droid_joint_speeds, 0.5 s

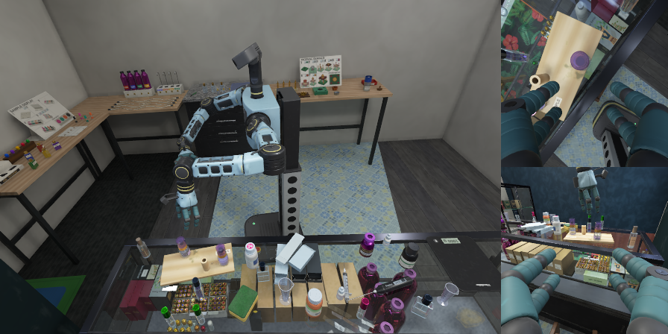R joints 76 19 -104 78 7 39 153, 446 156 1044, -18 98 -10, 98 18 2, 67, tips 19 -42 131, 19 41 131, -19 41 131, -19 -41 131. L joints 49 101 -48 105 -93 82 -56, 400 540 1074, 16 16 -97, 46 -89 -7, 59, tips 19 38 131, 19 -38 131, -19 -38 131, -19 38 131. Torso joints 761. Base. Camera 161 1226 1786, -3 -81 -59, -99 9 -8

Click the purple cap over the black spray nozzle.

[0.00, 0.00, 0.00, 0.00, 0.00, 0.00, 0.00, 0.41, 0.000, 0.000, 0.000, 0.000, 0.000, 0.000, 0.000, 0.000, 0.000, 0.000, 0.000, 0.000, 0.01, 0.09, -0.02, 0.10, 0.04, -0.05, 0.04, 0.46, 0.000, 0.000, 0.000, 0.000, 0.000, 0.000, 0.000, 0.000, 0.000, 0.000, 0.000, 0.000, 0.000, 0.000, 0.000, 0.000]
